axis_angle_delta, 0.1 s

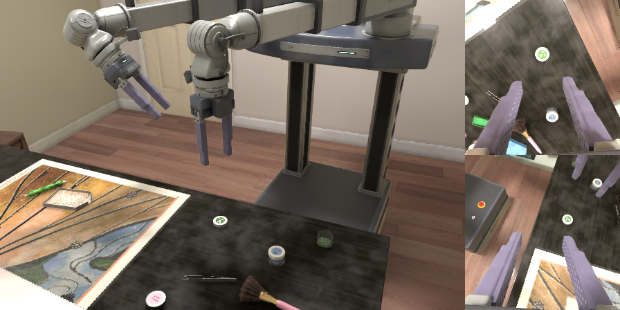R 690 -202 891, -20 63 -75, 95 31 0, 50. L 726 -32 831, 0 0 -100, -93 36 0, 50. Camera 1317 359 1227, -75 -44 -49, -49 87 -4

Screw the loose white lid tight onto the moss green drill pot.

right position: 0.0 -0.1 -2.8; rotation: -0.98 -0.20 0.05 0.1
left position: 0.0 0.1 -2.8
